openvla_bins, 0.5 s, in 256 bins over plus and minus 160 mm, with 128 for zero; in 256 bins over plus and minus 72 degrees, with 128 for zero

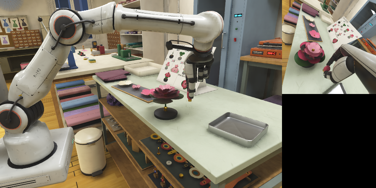R 208 -10 775, 4 94 35, 14 -35 93, 10, tips 20 43 176, 22 85 178, 10 64 89, -14 61 80, -31 60 72. Base. Camera 398, -6 -94 -34

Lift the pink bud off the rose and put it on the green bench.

142 174 137 129 159 140 0 128 128 128 128 128 128 128 128 128 128 128 128 128 128 128 128 128 128
